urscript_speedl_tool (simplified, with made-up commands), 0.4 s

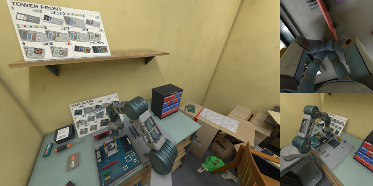R -205 702 545, 0 100 0, 64 0 77, 5, tips 0 -11 156, 12 0 157, 0 13 157, -12 0 157. Base. Camera 739, 0 48 88, 100 0 0

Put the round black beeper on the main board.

speedl(in_tool([-0.076, -0.015, -0.118, 0.00, 0.00, 0.00]), a=5)
rq_move(255)
set_thumb([0.000, 0.000, 0.000])
set_index([0.000, 0.000, 0.000])
set_middle([0.000, 0.000, 0.000])
set_ring([0.000, 0.000, 0.000])
set_base([0.000, 0.000, 0.000])
